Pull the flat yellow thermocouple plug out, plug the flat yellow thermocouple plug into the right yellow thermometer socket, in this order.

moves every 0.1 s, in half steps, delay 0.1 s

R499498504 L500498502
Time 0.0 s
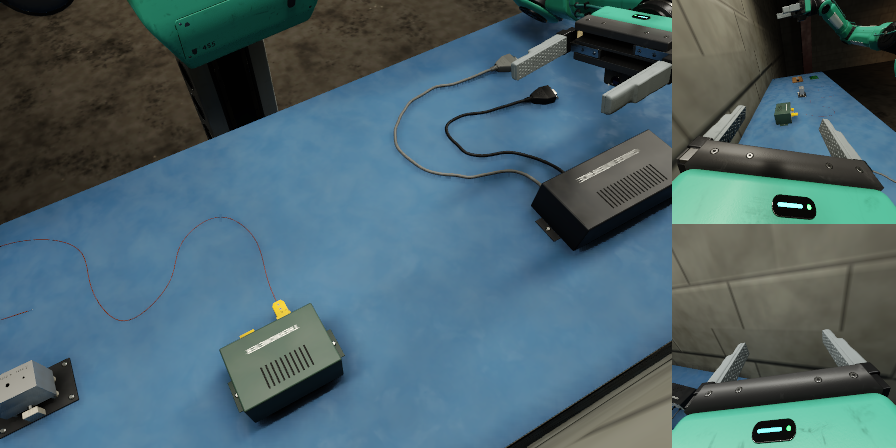C557 R437530282571507430430495429110e318563349 L557584347415507448453534582110e594626457

L498498502502498500500
L496500499506494499500
L490502498513488496500
L483504493521482494500
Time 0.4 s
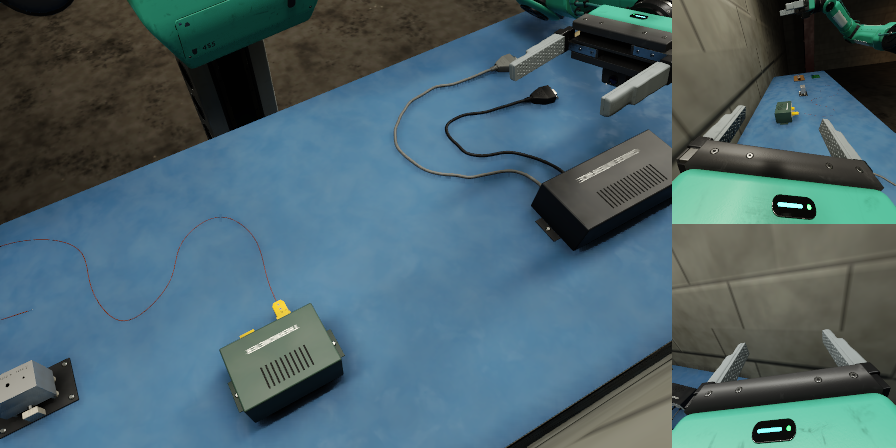C557 R437530282571507430430495429110e318563349 L556585347417509446450531581110e594625458

R497498504 L479506492525478494500
L477508492525474494500
L475508491525474494500
L473508493526474492500
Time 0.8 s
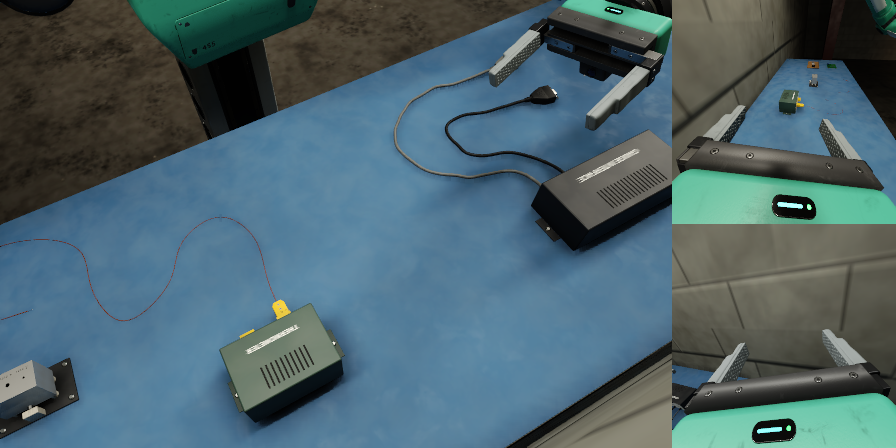C557 R437530282571507430430495429110e318563349 L552586344428524435438518576110e598618462

L473508493524474492500
L472506495521476494500
L472508495519476495500
L470508495519476495500
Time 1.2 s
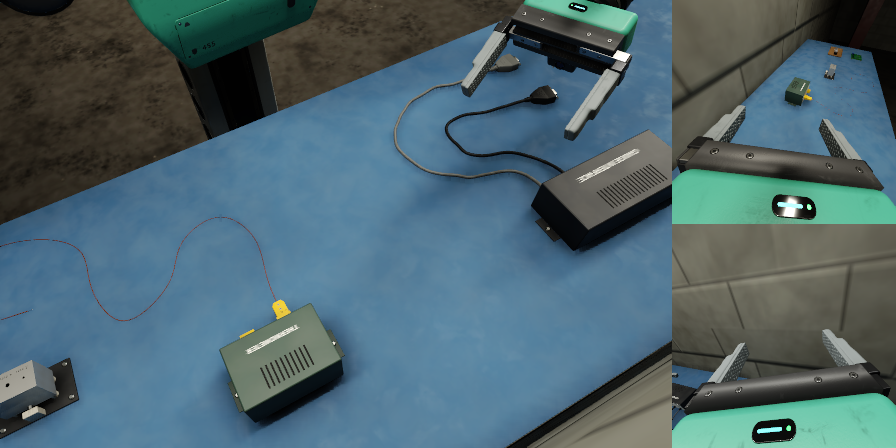C557 R437529282571507430430495429110e318563349 L546588342442539428425509566110e602609462

L468508496519478495500
L466508496517478495500
L464512496518474493500
L460512495518474493500
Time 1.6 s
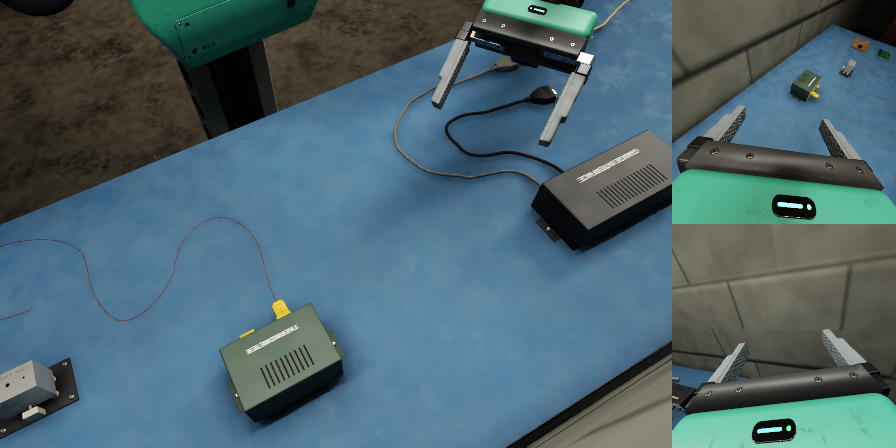C557 R437530282571507430430495429110e318563349 L538591341457551426415504552110e603604456

L456512494518472493500
L450516493518470493487
L445518492515468495500
L441520491513468494487
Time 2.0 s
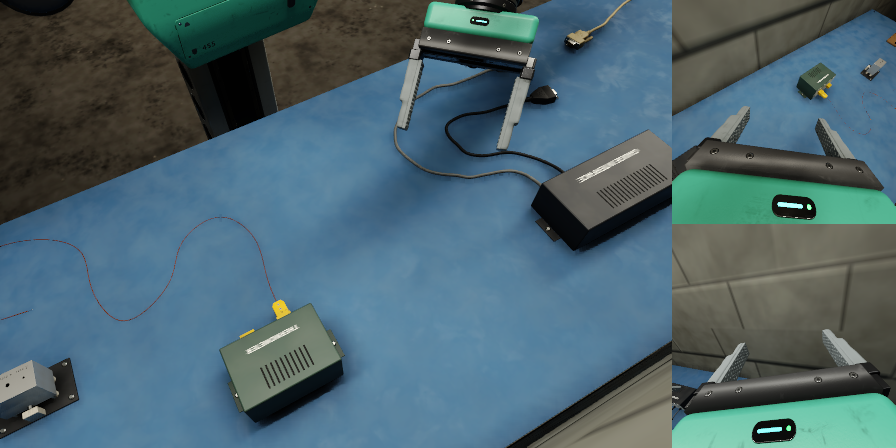C557 R437530282571507430430495429110e318563349 L528595339476563426406503533097e601601441

L435522490512466492500
L431526490512466492487
L425530489509466494500
L421536486505464495488e422492389
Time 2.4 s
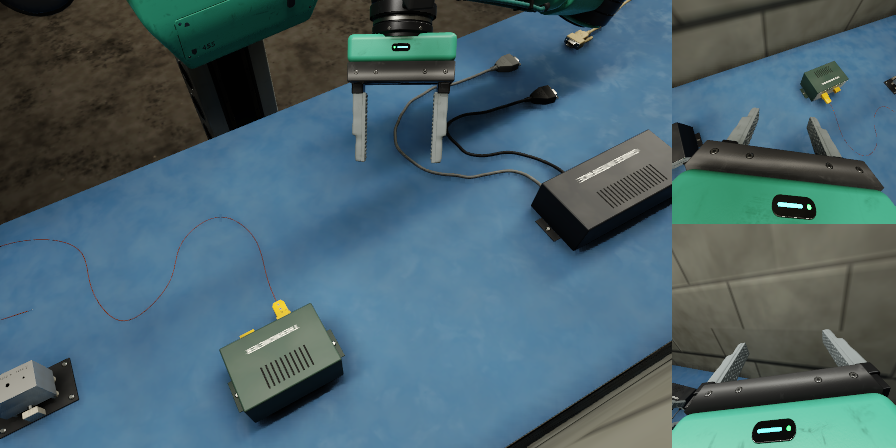C557 R437530282571507430430495429110e318563349 L513600336498570428401506509072e591600418

L418540483501466496500e423464397
L418542481497468495487e427440406
L423546478494470497500e426434416
L425552476492472499487e416434422
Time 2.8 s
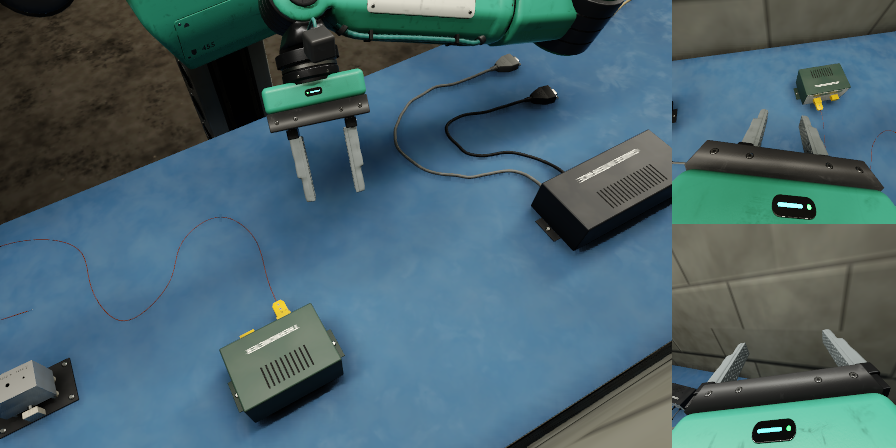C557 R437530282571507430430495429110e318563349 L496610331519569430402510483047e575593395

L428556473487474502500e415444432
L432560470485474503500e407454439
L441560467483476503500e404458446
L449556468483480505500e414468458
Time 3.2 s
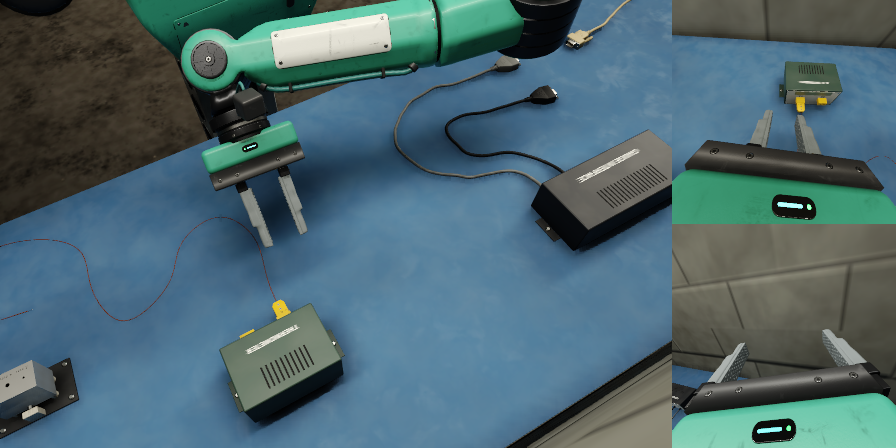C557 R437530282571507430430495429110e318563349 L480623324533562429408507462034e556580379

L463542477487486506500e434478472
L480526486491492503500e458488484
L491512494496496501500e479494492
L498504502498500502500
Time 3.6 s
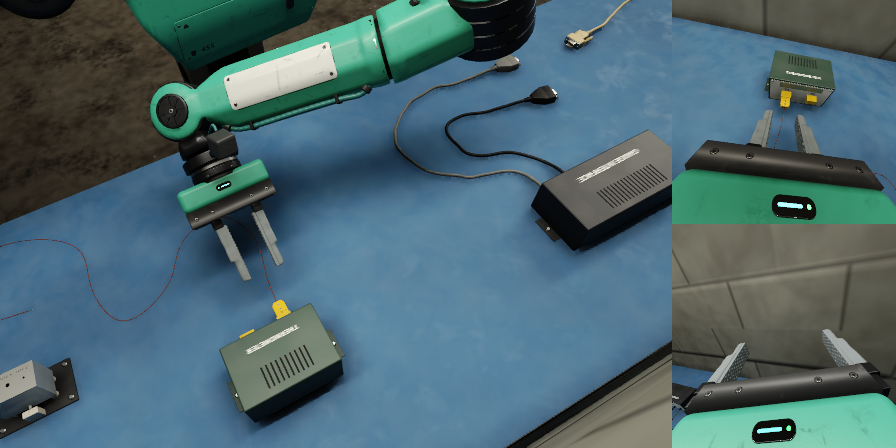C557 R437530282571507430430495429110e318562349 L473631319539556427412501453034e541575373

L499500504
hold
hold
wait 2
L501496504
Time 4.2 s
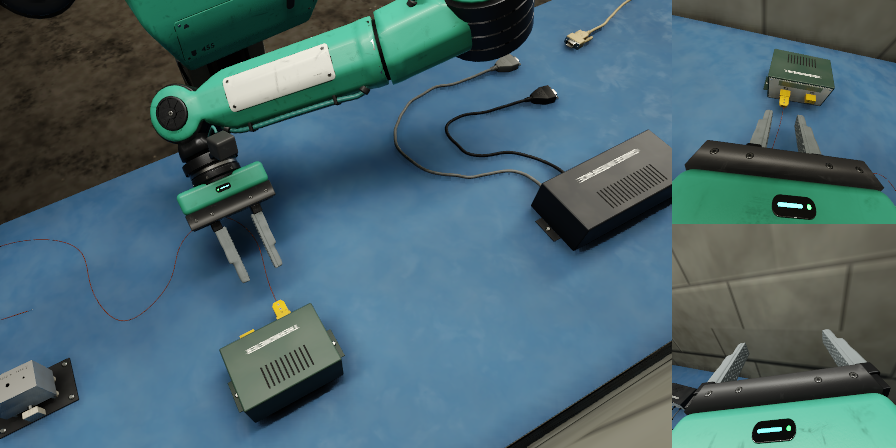C557 R437530282571507430430495429110e318562349 L473632319538556427411500454034e540575372

hold
hold
L502500500
L508504489
L514510478500498500496
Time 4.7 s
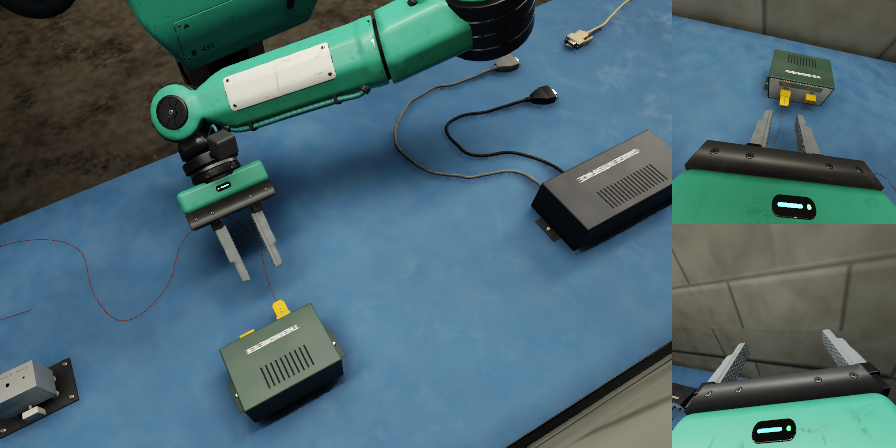C557 R437530282571507430430495429110e318562349 L473632319538556427411500454034e540575372

L520518469
L520522467500500500496
L517518473
L514512480
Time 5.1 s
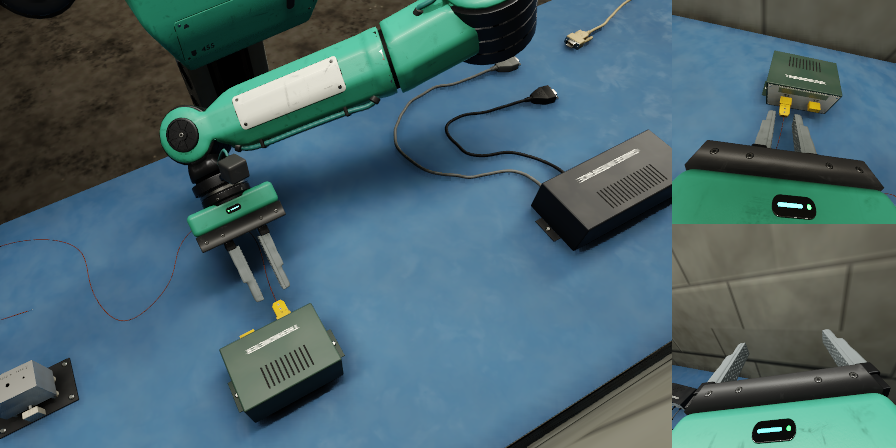C557 R437530282571507430430495429110e318562349 L477636312539556427412500453026e541577373

L508508489
L505504495
hold
L502498502500500500497
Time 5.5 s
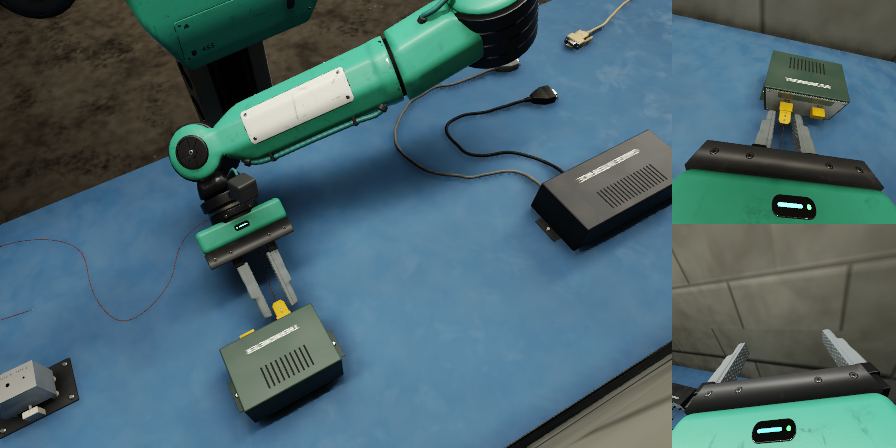C557 R437530282571507430430495429110e318562349 L479638308539556427412500453026e542578373

L499498504500500500474
hold
hold
hold
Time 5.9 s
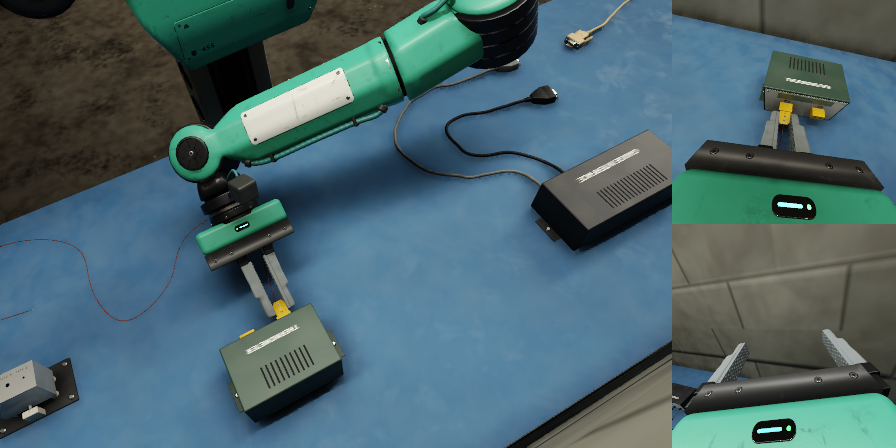C557 R437530282571507430430495429110e318562349 L479638308539556427412500453015e542578373

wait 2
L499498508
L496498513
L492496521
L487496526
L487496526
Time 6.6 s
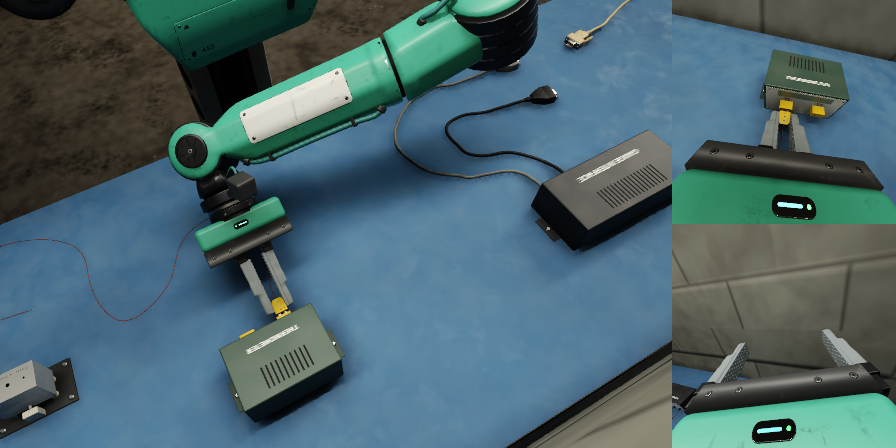C557 R437530282571507430430495429110e318562349 L478638310539556427412500453015e542578373

L489496518
L484500507
L474500497
L464498487
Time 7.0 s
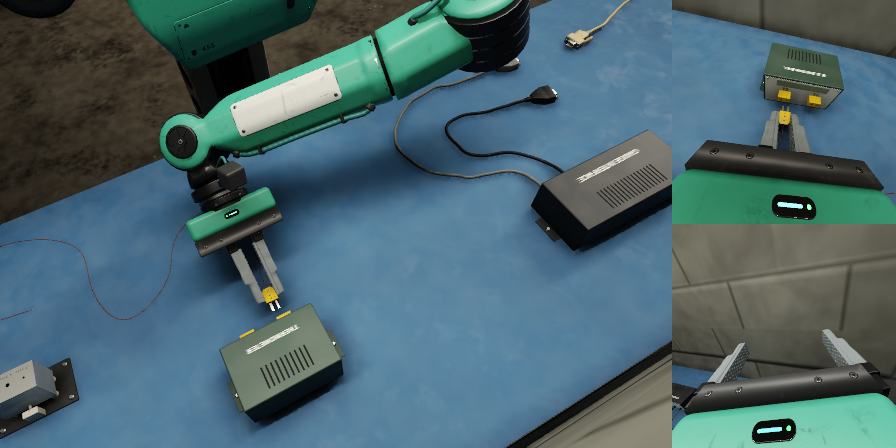C557 R437530282571507430430495429110e318562349 L475638313539556427412500453015e540579372

L459498480
L465498478
L477498480
L493496484
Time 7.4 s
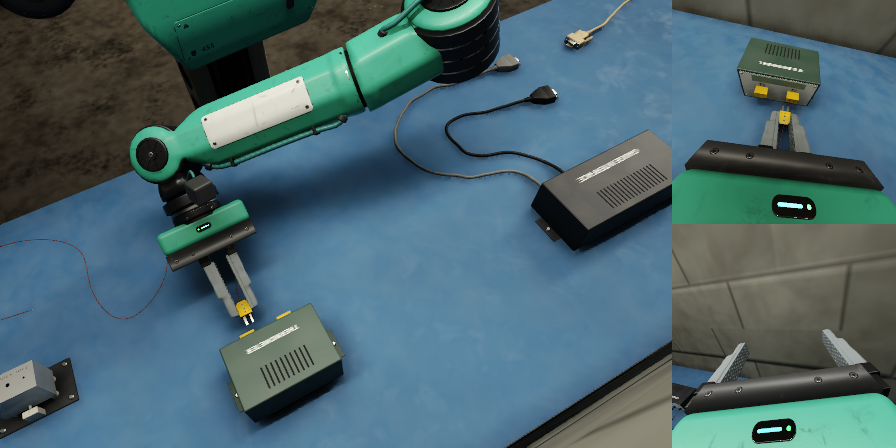C557 R437530282571507430430495429110e318562349 L467638308539556427412501453015e532580370

L500496490
L503498496
hold
hold
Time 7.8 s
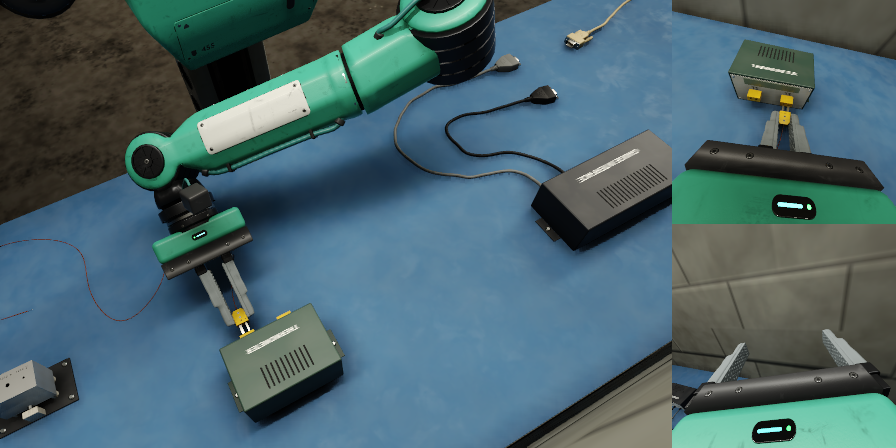C557 R437530282571507430430495429110e318562349 L466638306539556427412500453015e530581370

hold
L502498500
hold
L502498498e496494499
L503496496
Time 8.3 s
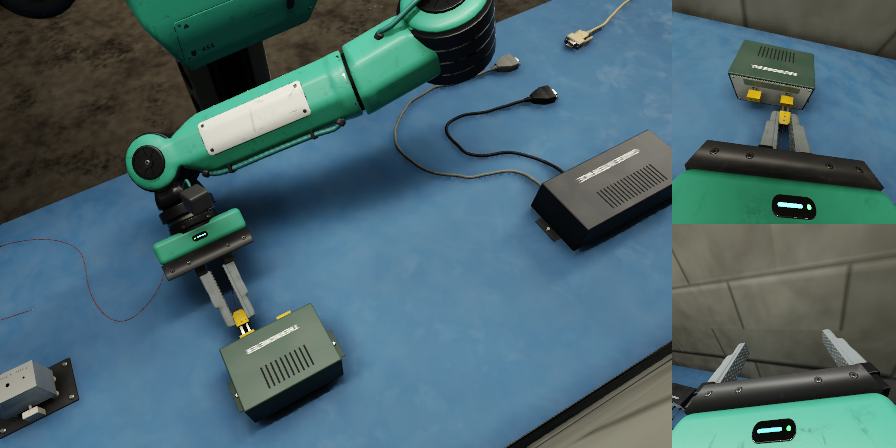C557 R437530282571507430430495429110e318562349 L466638305539556427412500453015e530581370

L505496495
L506498491
L508498489
L508498487
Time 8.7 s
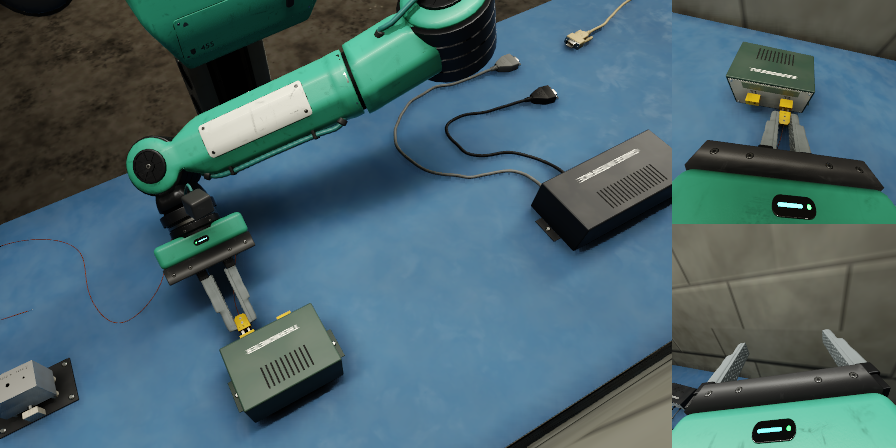C557 R437530282571507430430495429110e318562349 L467638304539557427412500453015e530580370

L509498485
L511498486
L508498489
hold
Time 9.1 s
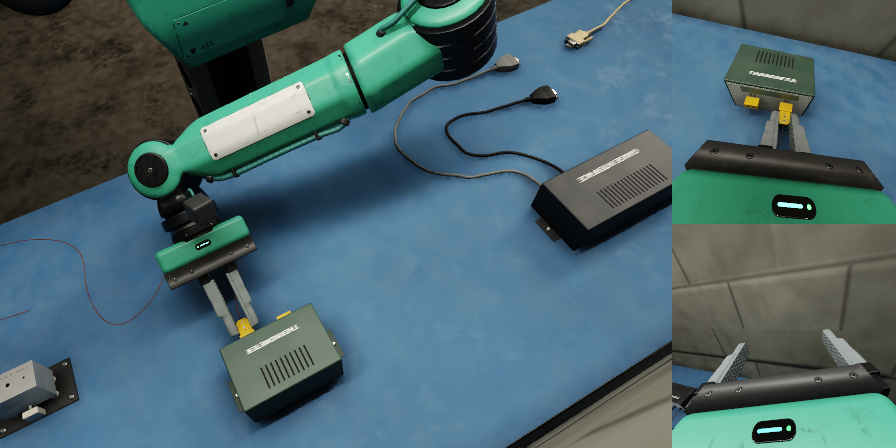C557 R437529282571507430430495429110e318562349 L468638303539557428412501453015e531580370

L505498495
L502498498
L502498502
L499498506
hold
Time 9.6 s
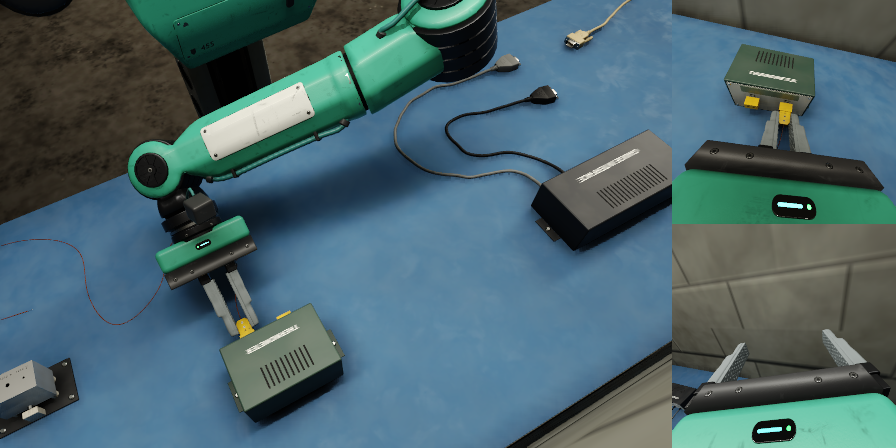C557 R437530282571507430430495429110e318562349 L468638303539556427412500453015e531580370

hold
L499498506500500500517
hold
hold
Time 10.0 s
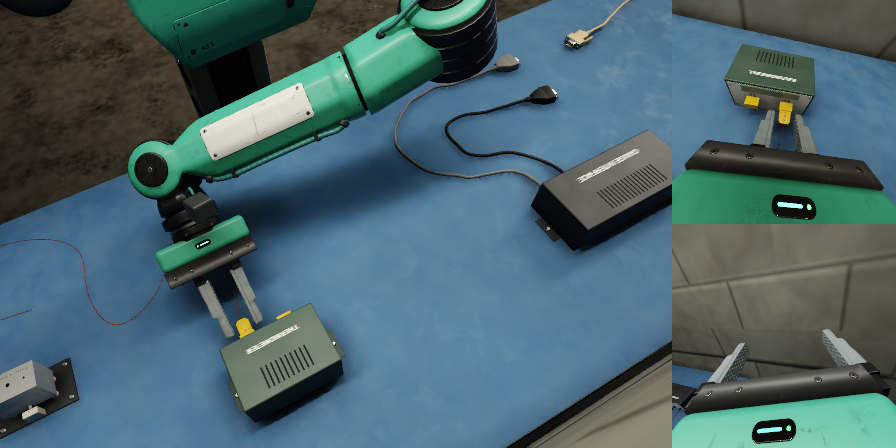C557 R437530282571507430430495429110e318562349 L468638303539556427412500453032e531580370

hold
L502496502500500502513
L499490508
L493480517500500500513
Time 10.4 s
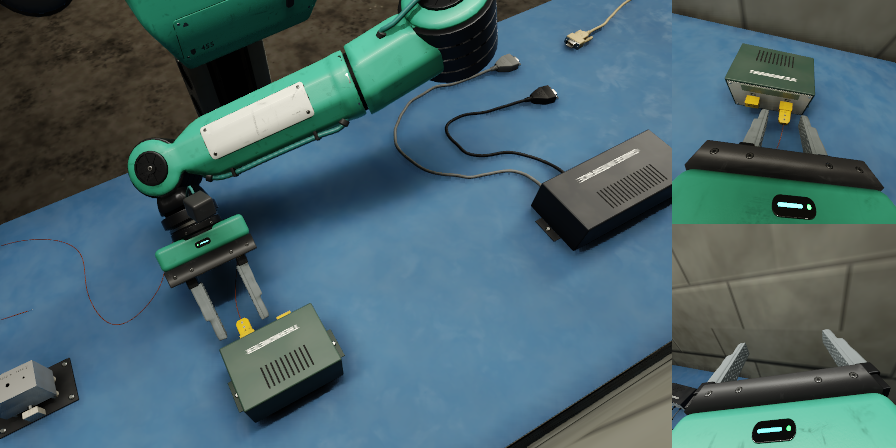C557 R437530282571507430430495429110e318562349 L468638303539556427412500453045e531580370

L485464530
L478448541500500500512
L478442545
L480440545
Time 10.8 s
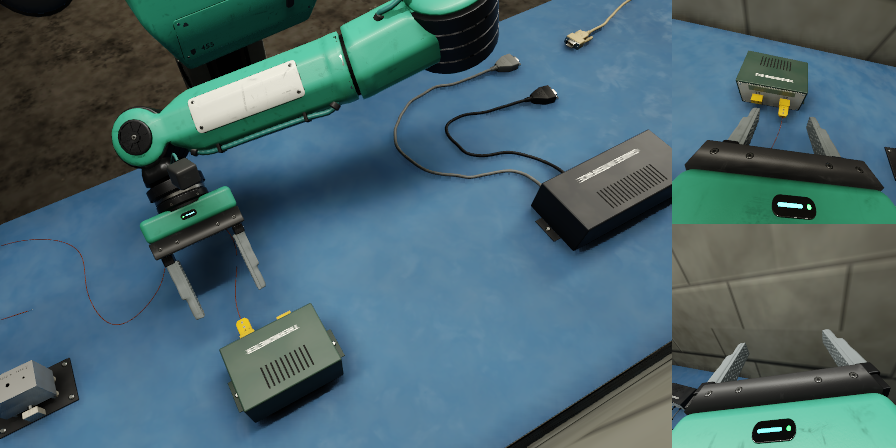C557 R437530282571507430430495429110e318562349 L464629310539557427412500453070e530576370

L483444540e490470498
L484454532e484454499
Re500500500 L490466523e486456500
L493478515e490470500
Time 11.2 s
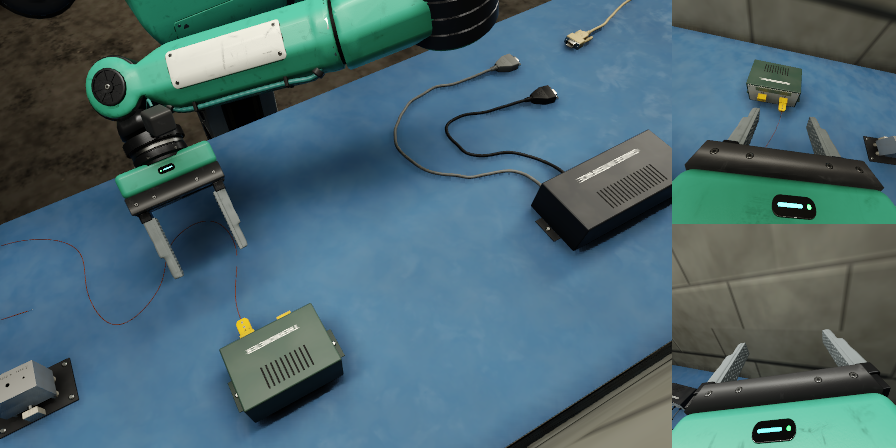C557 R437530282571507430430495429110e318562349 L460619317539556427412500453070e529568369

L499488508e492480501
Le498498500
hold
hold
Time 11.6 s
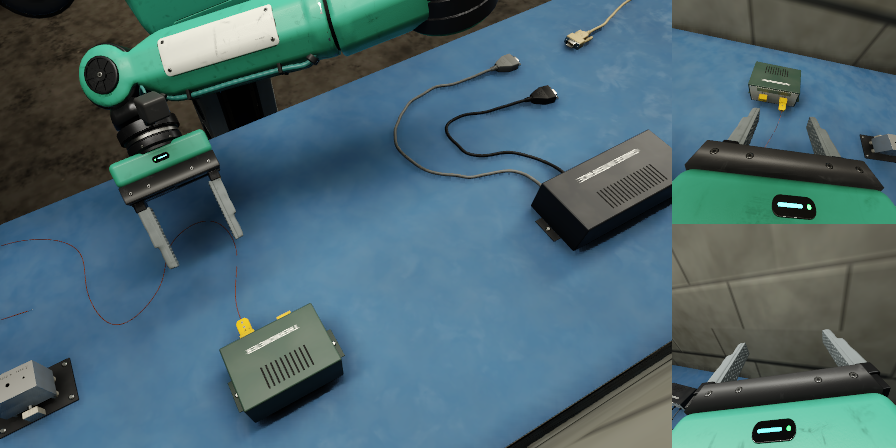C557 R437529282571507430430495429110e318562349 L459617318539557427412500453070e528564370

hold
hold
hold
hold
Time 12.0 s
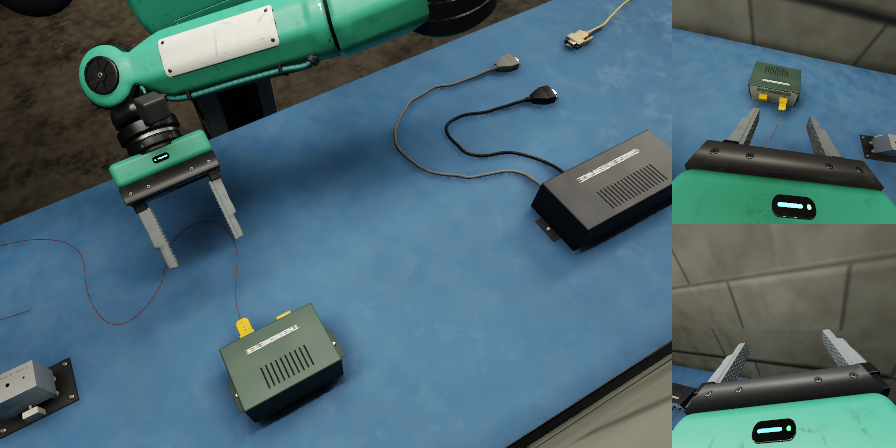C557 R437530282571507430430495429110e318562349 L459617318539557427412500453070e528564370

hold
hold
hold
hold
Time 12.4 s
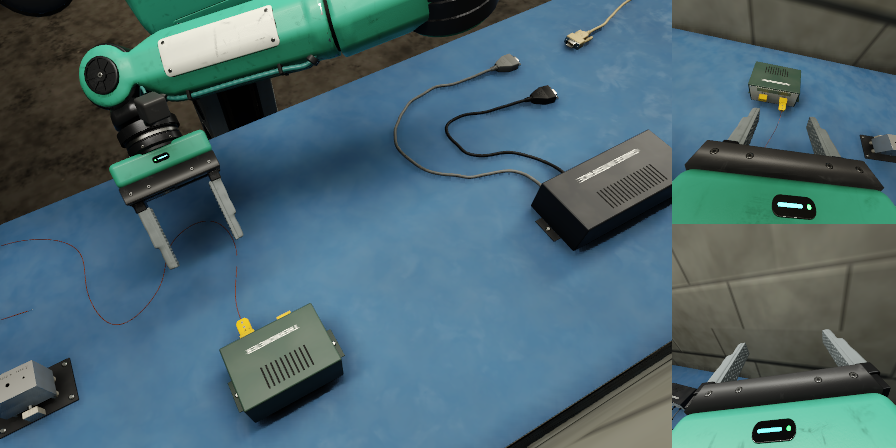C557 R437530282571507430430495429110e318562349 L459617318539557427412500453070e528564370

done
